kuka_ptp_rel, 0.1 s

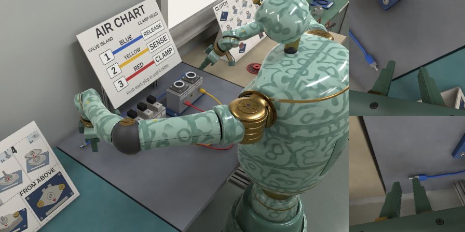R joints 96 60 -114 103 -136 43 -143, 568 -308 68, 56 15 -82, -25 97 0, 20. L joints 98 53 -106 77 116 -81 92, 567 380 94, 10 -4 -99, -71 70 -10, 40. Torso joints 322. Base. Camera -234 940 1043, 46 -59 -66, -79 -61 0

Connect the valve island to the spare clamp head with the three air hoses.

R: PTP_REL {A1 0.02, A2 -0.16, A3 0.01, A4 -0.03, A5 -0.07, A6 0.15, A7 0.07}
L: PTP_REL {A1 -0.13, A2 -0.04, A3 0.05, A4 -0.29, A5 0.09, A6 0.06, A7 -0.30}
SET_base({forward 9.2, left 5.6, turn_left -0.02})
